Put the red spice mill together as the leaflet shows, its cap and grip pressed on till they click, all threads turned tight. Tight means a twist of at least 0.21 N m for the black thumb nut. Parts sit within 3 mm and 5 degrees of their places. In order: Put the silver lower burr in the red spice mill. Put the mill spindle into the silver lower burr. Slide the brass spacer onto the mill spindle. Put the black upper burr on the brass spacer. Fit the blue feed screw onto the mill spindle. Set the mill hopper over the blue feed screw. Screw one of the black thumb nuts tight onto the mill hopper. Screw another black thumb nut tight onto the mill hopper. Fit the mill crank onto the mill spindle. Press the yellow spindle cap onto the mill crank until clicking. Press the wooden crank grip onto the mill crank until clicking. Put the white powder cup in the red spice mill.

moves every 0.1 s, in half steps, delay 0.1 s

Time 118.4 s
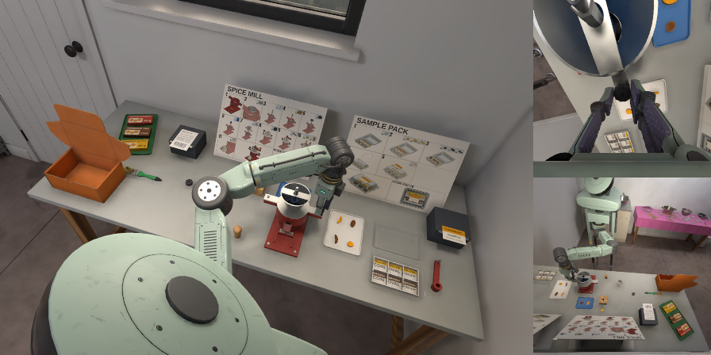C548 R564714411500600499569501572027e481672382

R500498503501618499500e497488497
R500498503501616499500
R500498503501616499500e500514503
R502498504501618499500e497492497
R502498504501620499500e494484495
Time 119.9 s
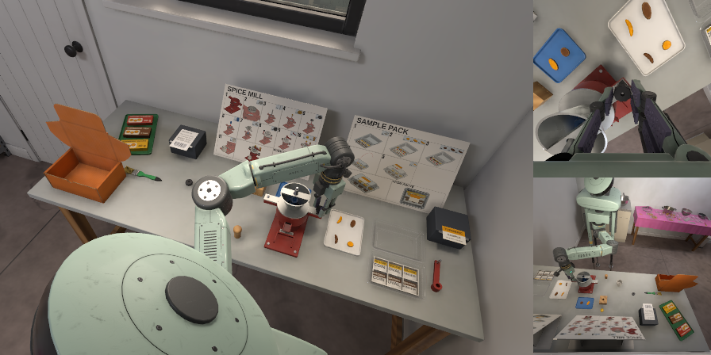C548 R564714411500600500557500418034e481672382

hold
R500500500501476499500
R500500500501430499500e497490497
R500500500500398500500
R500498500499386499500e497480495
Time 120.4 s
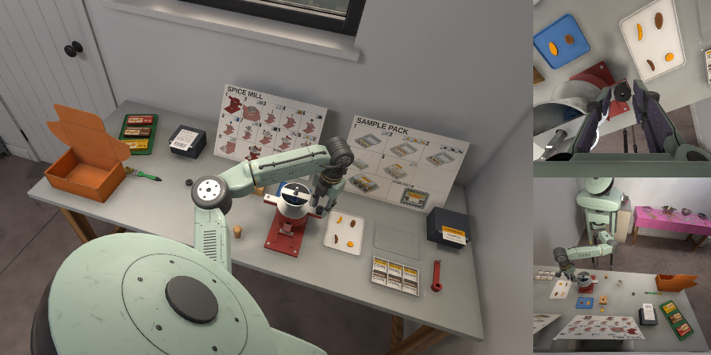C548 R564713411500600501585500448035e481670382

R500500500499384499500
R500500500500384500500e498476493
R500500500500382500500
R499500501500382500500e498476493
R500500500499384499500
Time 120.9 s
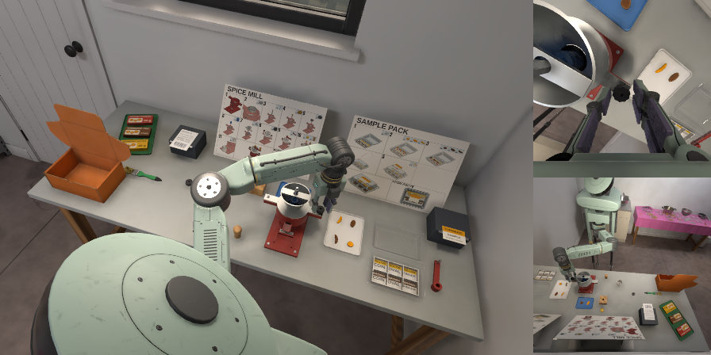C548 R564713411500600501588500547035e480665380

R500500500499382499500e499476492
R500500500499384499500
R499500501500384500500e499478492
R500500500500382500500e503496500
R500500500500384500500
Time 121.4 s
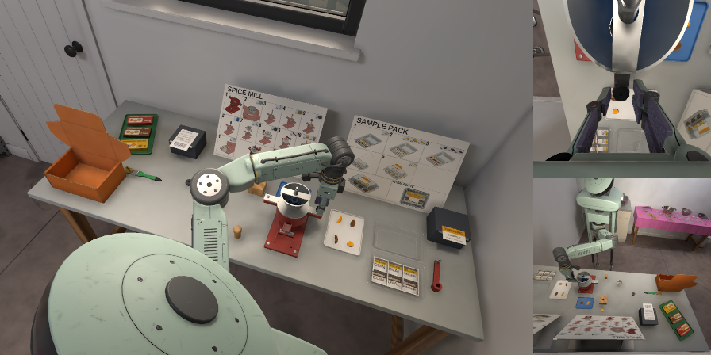C548 R564713411500600501502499600035e480660379

R500500500499386499500
R500500500499384499500e500500500
R500500500500384500500
R500500500500384500500e500500500
R500500500500384500500e499506501
